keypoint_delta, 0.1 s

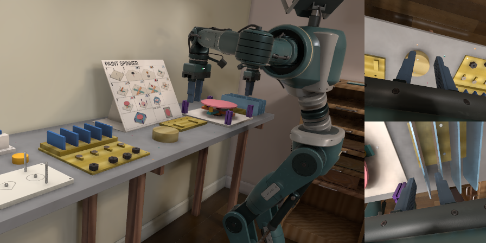R 390 269 1767, 0 100 0, 57 0 82, 34. L 63 210 1128, 0 100 0, -56 0 -83, 34. Base. Camera 389, 3 25 97, 99 -10 0

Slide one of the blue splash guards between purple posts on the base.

R486506509511500515488500483 L500500500 B500500500
